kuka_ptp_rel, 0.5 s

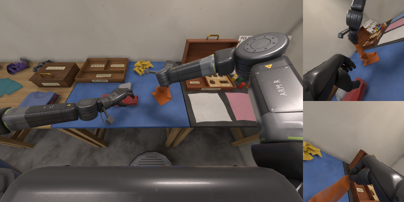R joints 99 16 -125 93 27 -79 121, 614 -107 187, 49 -17 -86, 81 -27 52, 0, tips 14 38 126, 21 50 126, 5 53 127, -12 47 122, -28 48 110. L joints 71 67 -103 130 -5 -27 79, 405 129 147, 36 -30 -88, -67 57 -47, 39, tips 15 -19 125, 21 -74 126, 4 -74 126, -13 -74 121, -27 -77 109. Torso joints 362. Base. Head 0 54. Camera 67 2 623, 58 0 -82, 0 -100 0

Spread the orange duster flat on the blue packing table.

R: PTP_REL {A1 -9.49, A2 -2.29, A3 0.94, A4 -17.65, A5 -4.49, A6 12.46, A7 -3.05}
L: PTP_REL {A1 -0.19, A2 -0.03, A3 0.06, A4 -0.07, A5 -0.21, A6 0.02, A7 0.10}
L: GRIP(39.1)
